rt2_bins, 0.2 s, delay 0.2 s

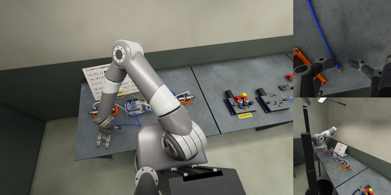R 256 407 46, 4 15 -99, -94 34 2, 27, tips 0 -26 158, 30 124 158, 0 24 160, -30 125 157. Base. Head -7 62. Camera 4 149 981, 47 -6 -88, -13 -99 0

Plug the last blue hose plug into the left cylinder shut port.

0 132 138 128 128 128 128 208 128 128 128 128 128 128 128 128 128 128 128 128 128 128 128 128 128
